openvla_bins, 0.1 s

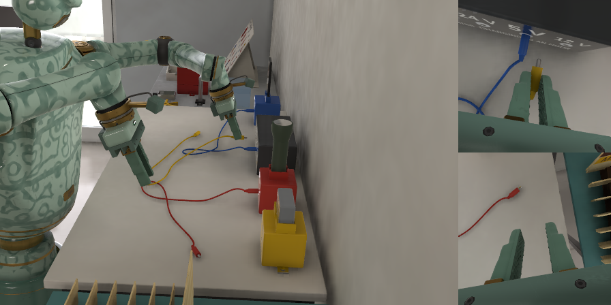R -163 44 1044, 34 86 37, -1 40 -92, 27. L 24 -54 1582, 33 87 37, -2 40 -92, 11. Base. Camera 683, 4 -91 -40

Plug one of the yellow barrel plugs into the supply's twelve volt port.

128 128 128 128 128 128 62 129 139 125 128 128 128 0 128 128 128
